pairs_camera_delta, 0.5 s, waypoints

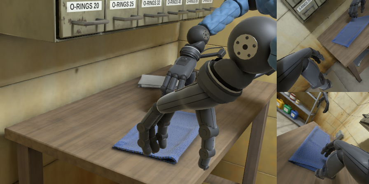R 129 26 1059, -10 97 23, -55 14 -82, 53, tips 17 12 124, 27 82 124, 6 82 124, -16 82 121. L 69 97 569, -5 95 30, 77 23 -59, 70, tips 17 -3 123, 27 -90 125, 6 -90 125, -16 -90 121. Camera 1222, 5 -95 -31

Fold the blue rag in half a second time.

R: position x=+5 y=+6 z=+0 rotation rx=+0.0 ry=-8.9 rz=-2.1 grip=+1 thumb thumb_x=+0 thumb_y=+0 thumb_z=+0 index index_x=+0 index_y=+0 index_z=+0 middle middle_x=+0 middle_y=+0 middle_z=+0 ring ring_x=+0 ring_y=+0 ring_z=+0 | L: position x=+0 y=+0 z=+0 thumb thumb_x=+0 thumb_y=+0 thumb_z=+0 index index_x=+0 index_y=+0 index_z=+0 middle middle_x=+0 middle_y=+0 middle_z=+0 ring ring_x=+0 ring_y=+0 ring_z=+0
